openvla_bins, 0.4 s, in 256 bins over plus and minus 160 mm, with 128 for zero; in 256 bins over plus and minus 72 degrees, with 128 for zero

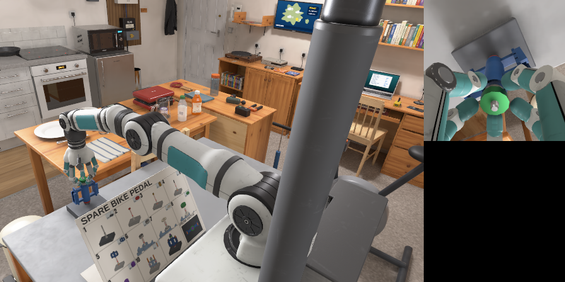R -505 148 1137, -7 88 47, -86 -29 42, 36, tips 0 -26 146, 24 -8 146, 15 21 146, -15 21 146, -24 -8 146. Base. Camera 1721, 7 -88 -47

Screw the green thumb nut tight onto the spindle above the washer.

128 128 128 133 59 90 57 128 128 128 128 128 128 128 128 128 128 128 128 128 128 128 128 128 128
